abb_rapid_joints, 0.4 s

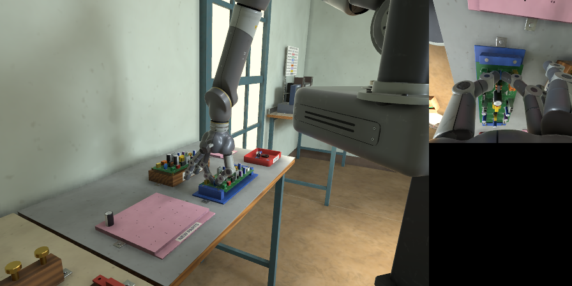R joints -18 55 6 106 -19 18 -16, 537 207 47, 5 4 -100, 69 73 6, 0, tips 0 -13 174, 30 95 176, 0 10 177, -30 95 176. Torso joints 916. Base. Camera -320 455 419, 93 -26 -26, -27 -96 1
MoveAbsJ [-18.0,54.9,5.9,106.5,-19.3,18.1,-15.8], vmax, fine, tool0;
g_MoveTo 0.0;
Set_thumb [0.0,-12.5,174.2];
Set_index [30.3,95.4,175.9];
Set_middle [0.0,9.9,176.7];
Set_ring [-30.3,94.6,176.2];
Set_torso [916.5];
Set_base [0.0,0.0,0.0];

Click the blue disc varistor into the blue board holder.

MoveAbsJ [-18.0,54.5,6.0,106.7,-19.4,18.4,-15.9], vmax, fine, tool0;
g_MoveTo 4.6;
Set_thumb [0.0,-15.4,174.7];
Set_index [30.3,95.5,175.9];
Set_middle [0.0,12.5,177.1];
Set_ring [-30.3,94.7,176.2];
Set_base [0.2,0.0,0.0];
